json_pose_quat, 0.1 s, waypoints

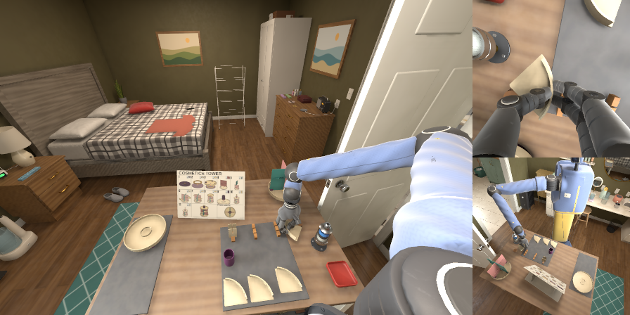R 494 -532 87, -5 -4 -100, 21 98 -5, 0, tips 0 -9 176, 15 10 178, -15 9 178. Head -26 34. Camera 120 -67 914, 75 -35 -56, -43 -90 -2
{"arm": {"position": [0.494, -0.532, 0.087], "rotation": [0.022, -0.106, -0.994, 0.022], "gripper": 0.000, "thumb": [0.000, -0.009, 0.176], "index": [0.015, 0.010, 0.178], "middle": [-0.015, 0.009, 0.178]}, "head": [-0.446, 0.596]}

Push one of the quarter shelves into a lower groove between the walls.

{"arm": {"position": [0.516, -0.594, 0.101], "rotation": [0.008, 0.187, -0.982, 0.016], "thumb": [0.000, 0.009, 0.167], "index": [0.015, -0.003, 0.172], "middle": [-0.015, -0.006, 0.171]}, "head": [-0.429, 0.602]}
